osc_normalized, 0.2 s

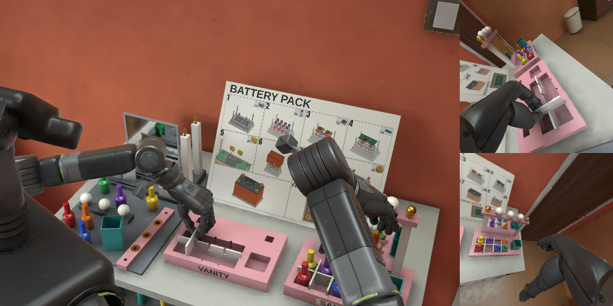R 459 -292 343, -1 0 -100, 96 -26 0, 96, tips 15 -12 123, 21 106 124, 4 106 125, -13 107 122, -28 104 102. L 484 123 60, 1 -4 -100, -39 92 -4, 0, tips 15 -39 124, 23 -52 125, 6 -53 125, -10 -43 56, -22 -42 51. Camera -201 -626 1039, 59 55 -59, 68 -73 -1

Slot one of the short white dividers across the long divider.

[0.000, 0.000, 0.000, 0.000, 0.000, 0.000, -1.00, 0.000, 0.000, 0.000, 0.000, 0.000, 0.000, 0.000, 0.000, 0.000, 0.000, 0.000, 0.000, 0.000, 0.000, 0.000, 0.000, -0.003, -0.033, -0.002, 0.008, 0.001, 1.00, 0.000, 0.000, 0.000, 0.000, 0.000, 0.000, 0.000, 0.000, 0.000, 0.000, 0.000, 0.000, 0.000, 0.000, 0.000]
